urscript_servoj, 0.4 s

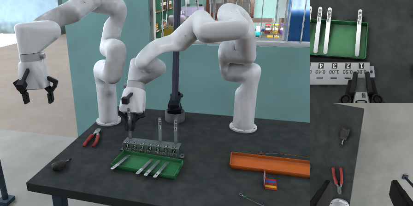R joints -51 -16 27 129 12 65 -32, 440 -467 247, 4 5 -100, 4 -100 -4, 89. L joints 23 27 51 119 -70 52 112, 323 -149 108, 53 -6 -85, -12 -99 0, 12. Camera 1463 156 636, -92 -16 -35, -17 99 -2
servoj([-0.8834, -0.2807, 0.4632, 2.2503, 0.2035, 1.1319, -0.5628]) # right
rq_move(0) # right
servoj([0.3932, 0.4629, 0.8948, 2.0796, -1.2276, 0.9086, 1.9558]) # left
rq_move(222) # left

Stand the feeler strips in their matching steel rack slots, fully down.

servoj([0.4095, 0.4847, 0.8759, 2.0804, -1.2579, 0.9043, 1.9818]) # left
rq_move(236) # left
